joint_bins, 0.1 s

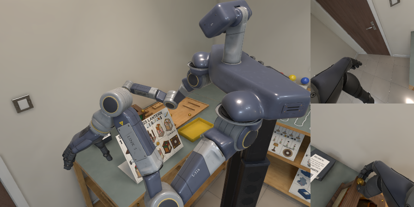R joints 54 47 -35 56 8 -64 31, 548 -588 211, 0 1 -100, 60 -80 -1, 18, tips 15 30 124, 24 63 125, 6 63 125, -10 41 58, -21 40 53. L joints 28 69 -32 98 36 -115 25, 535 209 504, 0 0 -100, -100 0 0, 96, tips 15 12 123, 21 -106 124, 4 -106 125, -13 -107 122, -28 -104 102. Torso joints 722. Base. Camera 338 689 963, -3 -87 -49, -100 6 -4

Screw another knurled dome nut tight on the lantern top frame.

118 133 131 118 112 116 161 8 128 128 128 128 128 128 128 128 128 128 128 128 128 128 128 128 128 128 128 128 128 128 255 128 128 128 128 128 128 128 128 128 128 128 128 128 128 128 128 128 128 128
